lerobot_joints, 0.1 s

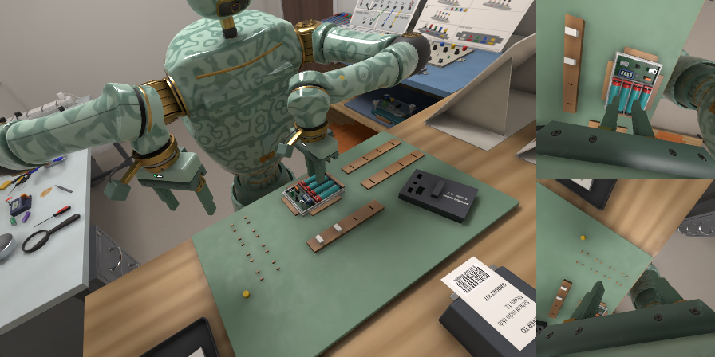R joints 135 63 -102 122 -110 119 -116, 427 -277 181, -1 0 -100, -71 -70 1, 78. L joints 104 16 -84 108 130 -117 43, 437 11 89, 0 -1 -100, -100 -3 0, 22. Torso joints 211. Base. Camera 822 -239 533, -69 23 -68, 48 86 -20
{"right_j1.pos": 135.2, "right_j2.pos": 62.7, "right_j3.pos": -102.2, "right_j4.pos": 121.6, "right_j5.pos": -109.8, "right_j6.pos": 118.6, "right_j7.pos": -116.4, "right_grip.pos": 71, "left_j1.pos": 103.7, "left_j2.pos": 15.9, "left_j3.pos": -84.2, "left_j4.pos": 107.6, "left_j5.pos": 130.4, "left_j6.pos": -117.1, "left_j7.pos": 42.7, "left_grip.pos": 20, "t1.pos": 210.8, "forward.pos": 0.0, "left.pos": 0.0, "turn_left.pos": 0.0}

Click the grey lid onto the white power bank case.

{"right_j1.pos": 135.4, "right_j2.pos": 62.7, "right_j3.pos": -102.1, "right_j4.pos": 121.7, "right_j5.pos": -109.8, "right_j6.pos": 118.8, "right_j7.pos": -116.4, "right_grip.pos": 71, "left_j1.pos": 102.9, "left_j2.pos": 21.9, "left_j3.pos": -83.1, "left_j4.pos": 105.6, "left_j5.pos": 130.4, "left_j6.pos": -118.6, "left_j7.pos": 38.3, "left_grip.pos": 20, "t1.pos": 210.1, "forward.pos": 0.0, "left.pos": 0.0, "turn_left.pos": 0.0}
